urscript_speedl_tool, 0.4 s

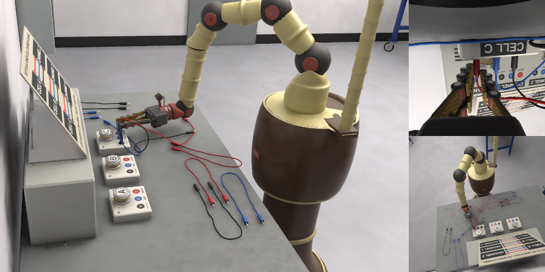R -258 850 1617, -86 8 -50, 51 0 -86, 12. Base. Camera 1736, 4 48 88, 100 -8 0

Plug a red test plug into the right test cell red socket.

speedl(in_tool([0.024, 0.000, 0.000, 0.00, 0.00, 0.00]), a=5)
rq_move(254)
set_base([0.000, 0.000, 0.000])
